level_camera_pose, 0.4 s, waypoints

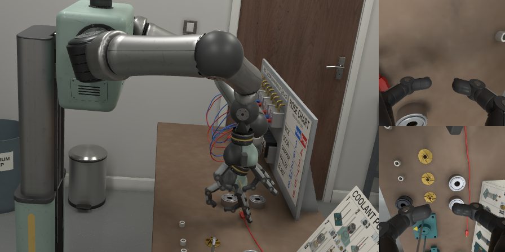R 189 615 1199, 5 100 -2, 100 -4 8, 26, tips 0 -23 129, 23 103 129, 0 21 130, -23 100 131. L 169 781 1389, -29 96 1, -96 -29 -2, 26, tips 0 23 129, 23 -102 130, 0 -21 130, -23 -102 129. Base. Camera 818, 3 34 94, 100 -9 0
R547654550505600498600496508026t500500500i500500500m500500500r500500500 L542695597471596501404471498026t500500500i500500500m500500500r500500500 B500500500

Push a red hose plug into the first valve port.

Rt500499499r500503497 L555693600491600501400491498026i500498498
